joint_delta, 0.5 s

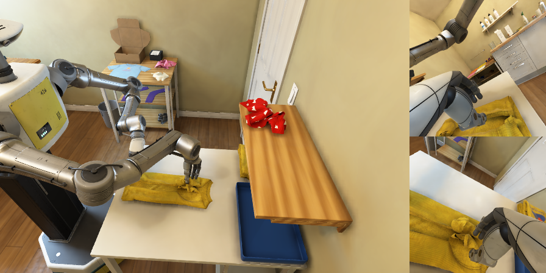R joints 74 29 -74 74 84 -67 -17, 709 -47 885, -8 -36 -93, 24 90 -37, 31, tips 15 27 134, 25 74 136, 6 75 135, -11 75 132. L joints 39 51 -73 129 33 -25 20, 452 -13 883, 9 -43 -90, -22 87 -44, 32, tips 15 -26 134, 25 -75 135, 7 -75 135, -11 -75 132. Torso joints 741. Base. Camera 783 -682 1697, -1 76 -65, 100 5 4

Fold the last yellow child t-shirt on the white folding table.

R480544508520478554579501t500500500i500500500m500500500r500500500 L503502565479479381594499t500500500i500499500m500499500r500500500 T501 B500500500
